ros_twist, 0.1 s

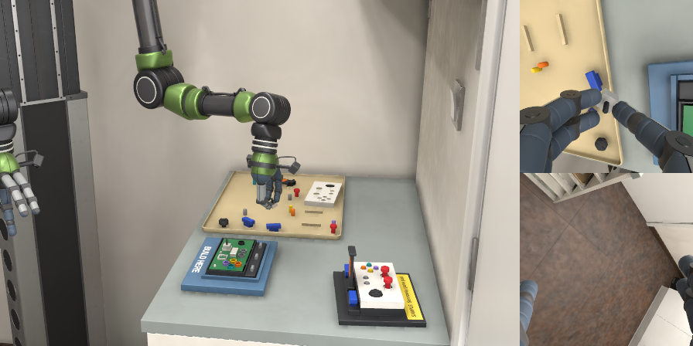R 310 -221 1003, 58 -1 -82, 82 0 58, 126, tips 0 -75 146, 12 74 147, -12 74 147. L 442 343 947, -21 34 -92, 41 -82 -39, 10, tips 0 14 146, 12 -13 147, -12 -13 146. Base. Camera 1600 -653 1534, -73 61 -32, 64 77 0

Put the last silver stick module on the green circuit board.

right_twist: {linear: {x: 0.000, y: 0.000, z: 0.000}, angular: {x: 0.00, y: 0.00, z: 0.00}}
right_gripper: {position: 0.126}
right_thumb: {thumb_x: 0.000, thumb_y: 0.000, thumb_z: 0.000}
right_index: {index_x: 0.000, index_y: 0.000, index_z: 0.000}
right_middle: {middle_x: 0.000, middle_y: 0.000, middle_z: 0.000}
left_twist: {linear: {x: 0.071, y: -0.238, z: -0.023}, angular: {x: -0.25, y: -0.45, z: 1.00}}
left_gripper: {position: 0.000}
left_thumb: {thumb_x: 0.000, thumb_y: 0.000, thumb_z: 0.000}
left_index: {index_x: 0.000, index_y: 0.000, index_z: 0.000}
left_middle: {middle_x: 0.000, middle_y: 0.000, middle_z: 0.000}
cmd_vel: {linear: {x: 0.000, y: 0.000}, angular: {z: 0.00}}
